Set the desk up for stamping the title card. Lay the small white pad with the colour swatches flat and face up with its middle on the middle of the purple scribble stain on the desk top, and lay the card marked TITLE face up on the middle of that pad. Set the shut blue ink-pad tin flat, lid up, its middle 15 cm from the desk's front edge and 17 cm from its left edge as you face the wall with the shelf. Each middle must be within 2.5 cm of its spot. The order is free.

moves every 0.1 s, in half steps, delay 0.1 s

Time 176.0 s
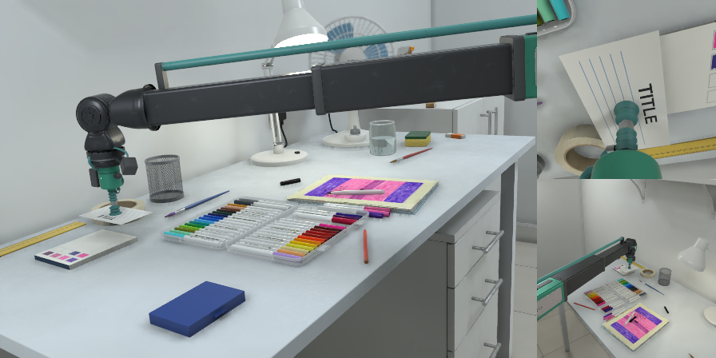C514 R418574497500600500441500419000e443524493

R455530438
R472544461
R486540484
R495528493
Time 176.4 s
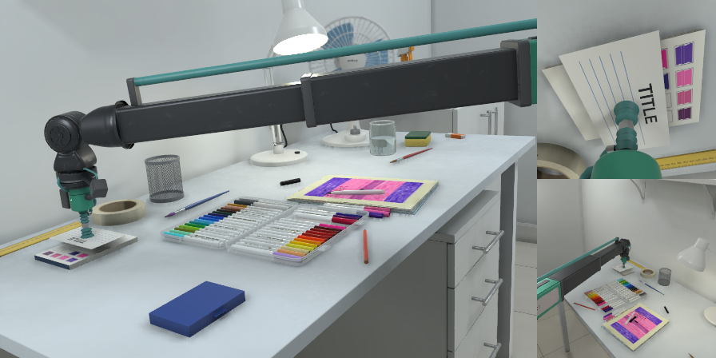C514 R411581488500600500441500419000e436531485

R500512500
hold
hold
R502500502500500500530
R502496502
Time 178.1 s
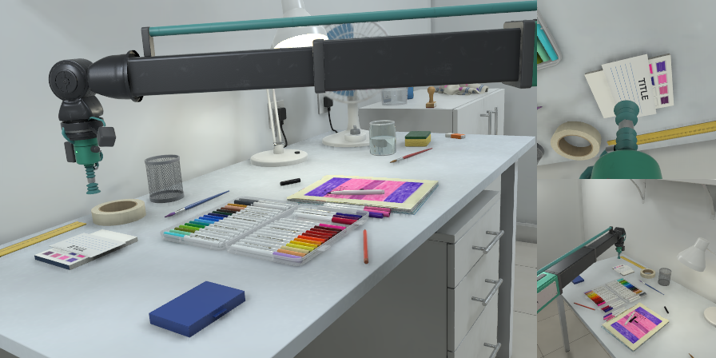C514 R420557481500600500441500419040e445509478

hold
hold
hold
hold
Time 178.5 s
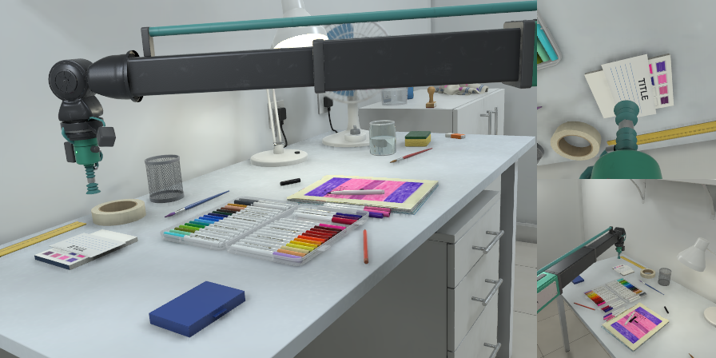C514 R420557481500600500441500419040e445509478

hold
hold
hold
hold
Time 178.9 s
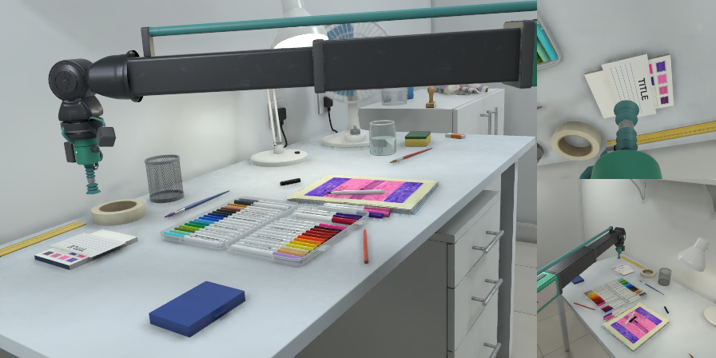C514 R420557481500600500441500419040e445509478

done
